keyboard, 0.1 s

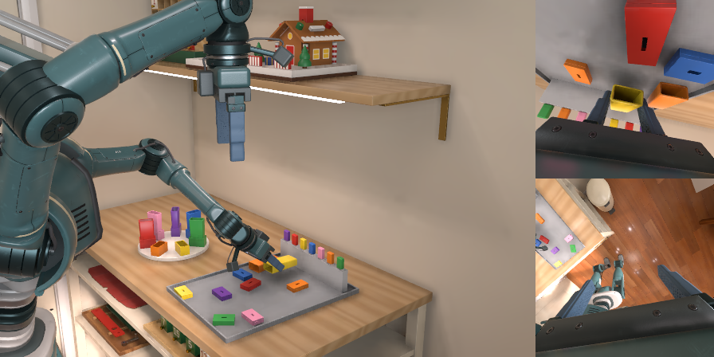R -60 197 855, 0 100 0, 24 0 -97, 110. L 11 687 1465, 57 72 39, -60 4 80, 45. Base. Camera 737, 0 28 96, 100 1 0

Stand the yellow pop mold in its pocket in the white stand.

L> a17 r12 w10 k6 q7 l4 x4
